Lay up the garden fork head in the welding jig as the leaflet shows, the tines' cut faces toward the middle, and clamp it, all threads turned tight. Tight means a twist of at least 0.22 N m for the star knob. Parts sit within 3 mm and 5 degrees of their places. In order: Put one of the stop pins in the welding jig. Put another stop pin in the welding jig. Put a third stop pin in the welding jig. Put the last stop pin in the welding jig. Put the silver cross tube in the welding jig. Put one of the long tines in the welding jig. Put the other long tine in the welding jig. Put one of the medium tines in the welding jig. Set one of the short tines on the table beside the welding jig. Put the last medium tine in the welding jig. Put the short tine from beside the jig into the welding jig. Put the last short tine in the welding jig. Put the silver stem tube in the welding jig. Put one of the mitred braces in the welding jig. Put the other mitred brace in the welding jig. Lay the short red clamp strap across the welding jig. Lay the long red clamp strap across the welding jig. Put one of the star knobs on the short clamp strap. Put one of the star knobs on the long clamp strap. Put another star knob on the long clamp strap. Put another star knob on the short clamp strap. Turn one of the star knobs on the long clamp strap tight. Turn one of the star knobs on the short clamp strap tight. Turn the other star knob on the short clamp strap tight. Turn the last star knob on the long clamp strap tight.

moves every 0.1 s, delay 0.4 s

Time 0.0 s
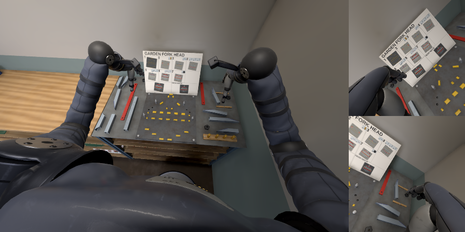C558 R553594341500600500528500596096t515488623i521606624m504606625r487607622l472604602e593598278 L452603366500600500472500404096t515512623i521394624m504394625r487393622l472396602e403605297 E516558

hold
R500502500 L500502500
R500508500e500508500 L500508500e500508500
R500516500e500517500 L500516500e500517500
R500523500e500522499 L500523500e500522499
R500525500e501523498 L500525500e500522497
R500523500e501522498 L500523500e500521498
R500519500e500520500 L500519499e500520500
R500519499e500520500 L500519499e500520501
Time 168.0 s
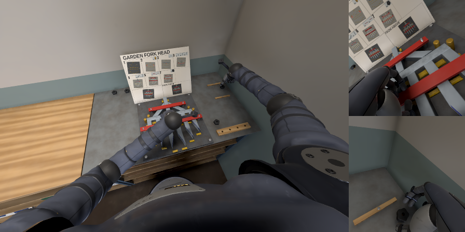C556 R588643420481597518569500573043t515518624i524575625m506576625r490540566l479539560e596582315 L496649338505600500529499404010t517471607i518436608m506455563r490457556l478458550e438621267 E486556

R505515502500495500500
R508518503501496500500
R507517502
R503513500
R500507499500500500500
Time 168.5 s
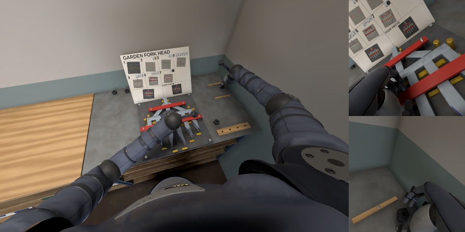C556 R589646421480597517566500575043t515518624i524575625m506576625r490540566l479539560e595582315 L496649338505600500529499404010t517471607i518436608m506455563r490457556l478458550e438621267 E486556

L500498499
hold
hold
Rt500505500i500495500m500495500 L500500499t501492497i501509496
Lt500501500i500501500
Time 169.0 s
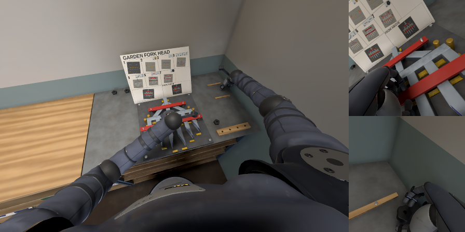C556 R591653421480597517564500577043t515518624i524575625m506576625r490540566l479539560e591585316 L496649338505600500529499404010t517471607i518436608m506455563r490457556l478458550e438621267 E486556

Rt500505500i500495500m500495500 Lt500502500i500499500
Rt500504500i500495500m500495500 Lt500503500i500497500
Rt500504500i500495500m500495500 Lt500504500i500496499
Rt500505500i500495500m500495500 Lt499505500i499493499m500501503r500501502l500501501
Rt500505499i500497499m500498499 Lt500504499i499495499m500501506r500500504l501502505
Rt501516496i499493498m500494498r500501498l500500498 Lt500502499r500501504l500501504
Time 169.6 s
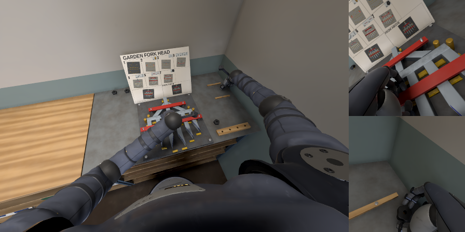C556 R591653422480597517564500577032t515523625i524570625m506570625r490540566l479539560e591585316 L496649338505600500529499404013t516473607i517435609m506455563r490457556l478458550e438621267 E486556

Rt502526491i498488496m500490495r500500497 Lm500500506r500502506l501502504
Rt503529490i498486496m500487495r500500497l501500497 Lm500500506r500502505l500501504
R499495500i498485495m500486494r500500497 L500496500i500501500r500501504l501501504
R499487500r500500497l501501498 L500488500
R492479497500497500500m499486495r500500497l500500498 L493479502500504500500m500500501r500500502
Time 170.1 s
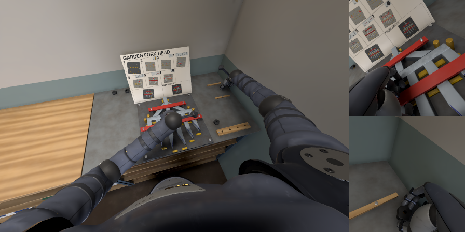C556 R591653422480597517564500577027t515525624i524567625m506567625r490540565l479539559e591585317 L496649338505600500529499404021t516478606i517428608m506456568r490458560l478460555e438621268 E486556

R481475490500493500500i497485496r500500497l500500498 L480474504500511501500l500500501
R467477482500485500500 L464475507500520501500e455488505
R454482474500475500500t503528490r500501497l500501498 L448481510500529501500e437483500
R447486469499468500500 L439486511500534501500e430478492
R445489468499466500500 L437489512500536500500
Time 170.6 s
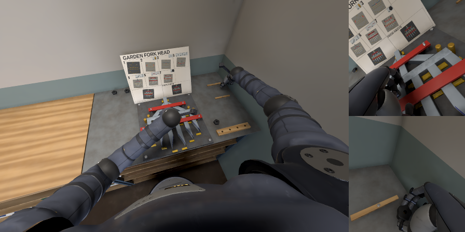C556 R588647421479596516561500579025t515526624i525566625m506567625r490540560l479540555e594584315 L494643338504600500524499403020t516478606i517429608m506457574r490460566l479461559e436620269 E486556

R445489468500466501500r499501499l500501498e512491493 L438491512500536500500
R446491467500466501500 L438492512500536500500
R446490468499467500500 L440492512501534500500
R444490469499467500500r500501499 L444492512501532500500
R443490468500466501500 L454494510501526499500
